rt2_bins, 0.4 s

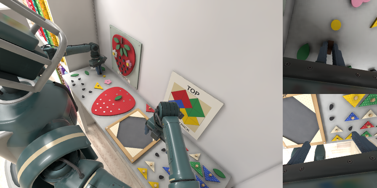R 369 -288 169, 1 0 -100, 8 -100 0, 110. L 506 463 14, 3 -18 -98, -98 -19 1, 14. Base. Camera 79 -434 742, 52 49 -70, 75 -66 9

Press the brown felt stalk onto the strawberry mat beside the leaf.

0 128 128 128 128 128 128 0 128 128 130 128 128 128 255 128 128 128
